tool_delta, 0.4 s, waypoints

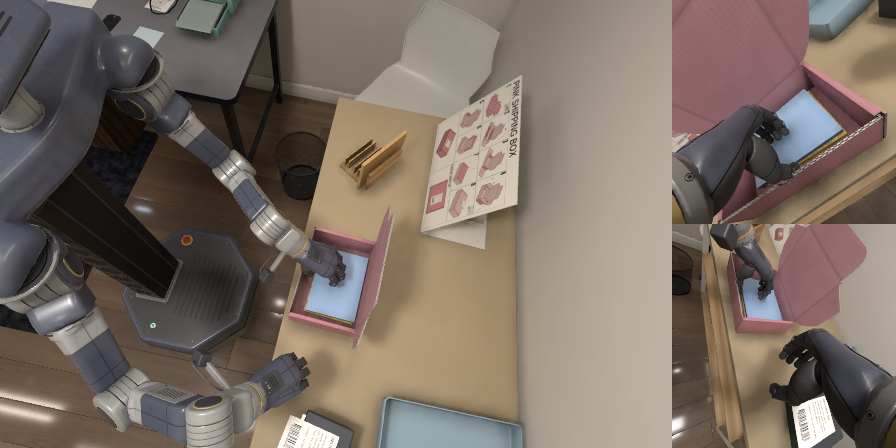R -59 838 37, 0 100 0, 81 0 59, 42, tips 15 19 124, 21 75 125, 4 76 125, -13 75 122, -28 78 110. L 30 931 276, 9 100 -3, -94 10 33, 46, tips 15 -14 124, 21 -75 125, 4 -75 125, -12 -76 121, -28 -77 110. Base. Camera 1753, 6 91 42, 100 -7 0

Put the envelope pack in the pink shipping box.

R500500500500500500501t500500501i500500500m500500500r500500500l500501500 L500499490497500500494t500494500i500502500m500502500r500502500l500501500 B500500500
